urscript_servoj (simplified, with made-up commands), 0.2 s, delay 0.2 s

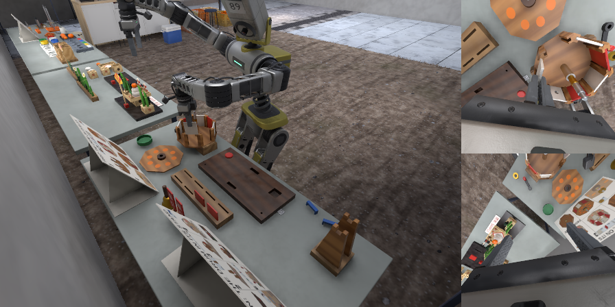R joints 127 26 -104 57 117 -110 52, 510 -210 472, 0 0 -100, 34 94 0, 110. L joints 96 18 -101 103 97 -82 -128, 377 26 178, -6 4 -100, -51 -86 0, 4. Torso joints 436. Base. Camera 623 1008 800, -33 -70 -63, -90 43 -1
right: servoj([2.2195, 0.4522, -1.8210, 0.9930, 2.0421, -1.9238, 0.9026])
right: rq_move(0)
left: servoj([1.6708, 0.3226, -1.7613, 1.7939, 1.6860, -1.4384, -2.2271])
left: rq_move(246)
set_torso([0.436])
set_base([0.000, 0.000, 0.0000])

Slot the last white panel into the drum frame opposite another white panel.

left: servoj([1.6671, 0.3651, -1.7717, 1.8796, 1.6122, -1.3842, -2.1743])
left: rq_move(255)
set_base([0.000, 0.000, -0.0001])
